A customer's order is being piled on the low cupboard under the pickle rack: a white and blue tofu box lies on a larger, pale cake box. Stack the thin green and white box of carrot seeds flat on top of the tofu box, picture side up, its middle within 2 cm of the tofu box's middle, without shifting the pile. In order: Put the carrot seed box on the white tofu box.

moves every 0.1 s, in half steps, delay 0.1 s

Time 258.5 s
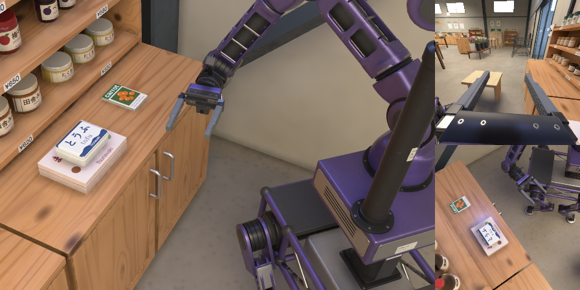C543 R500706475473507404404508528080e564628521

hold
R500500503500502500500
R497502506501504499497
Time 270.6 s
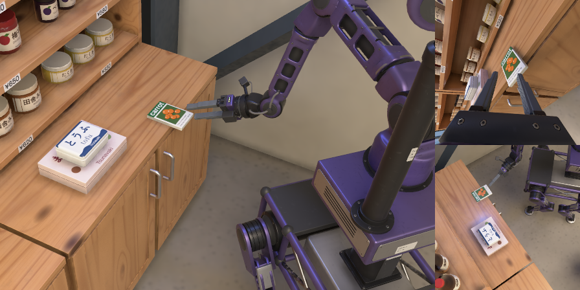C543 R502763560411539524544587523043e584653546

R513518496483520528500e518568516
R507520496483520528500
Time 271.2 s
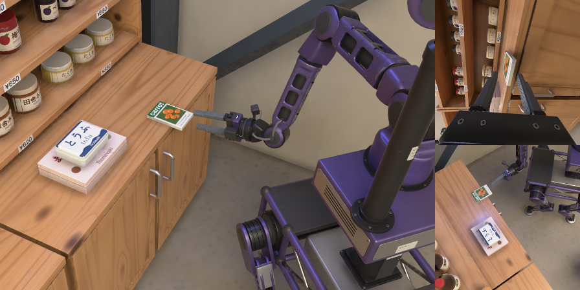C543 R505769559409517539517598497043e591677550

R499504501497504506500
R500504500497502503500
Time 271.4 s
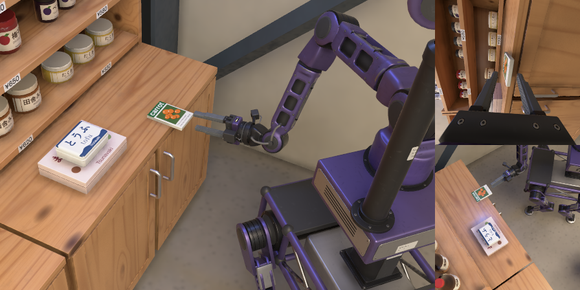C543 R505770559410515540514599495043e591679550

R500502500
hold
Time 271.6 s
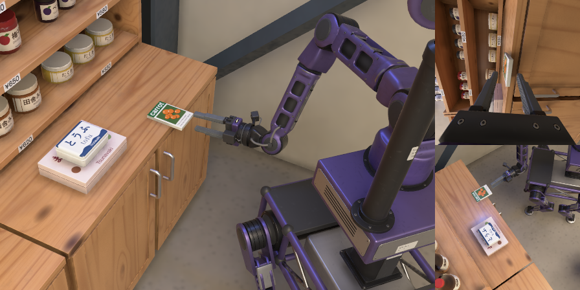C543 R505770559410514541513599494043e591679550

hold
R493504501501500504494
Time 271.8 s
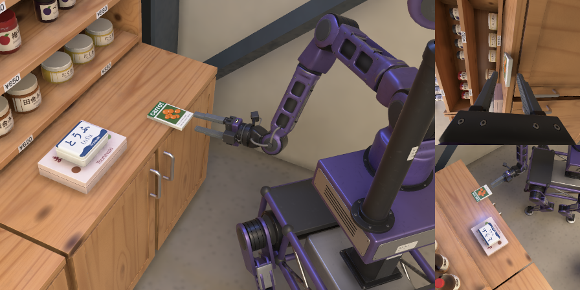C543 R505770559410514541513599494043e591679550

R484506501504500510485
R474508502507500513500
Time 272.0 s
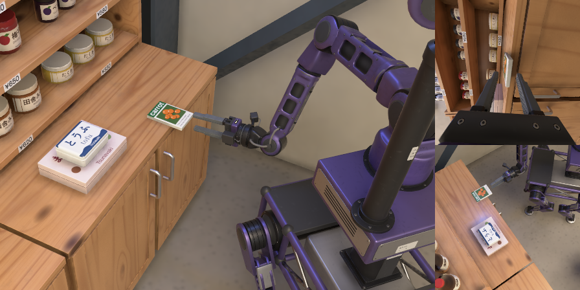C543 R503771559409511541510599495028e591683550

R469508508507500516500
R469506508505500511500
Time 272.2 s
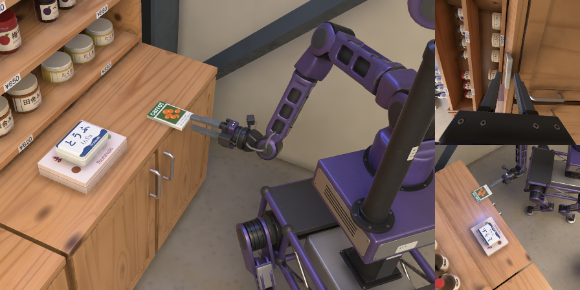C543 R499772560409504541504600498028e589688548

R476502509504500507500
R483500508
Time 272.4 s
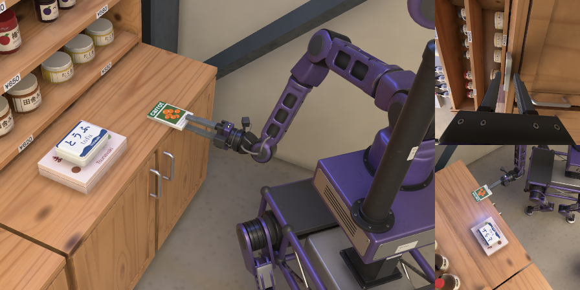C543 R497772561409501541501600500028e588691547

R490500504
R494500500
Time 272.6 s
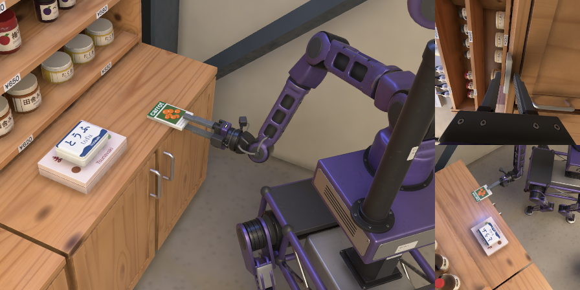C543 R496772561409500541500600500028e588691547

hold
hold
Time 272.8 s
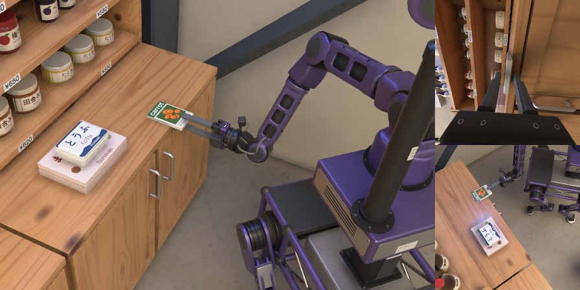C543 R495772561409501541501600500028e587691547

R501500501500500500472
hold
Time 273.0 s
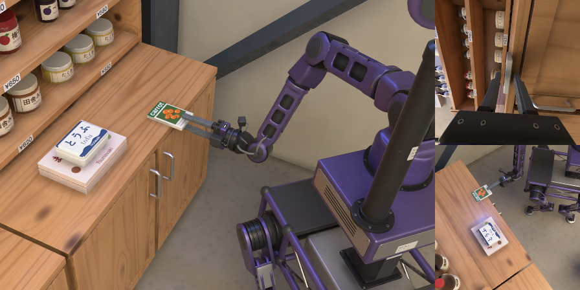C543 R495772561409501541501600500018e587691547

R500500500
hold
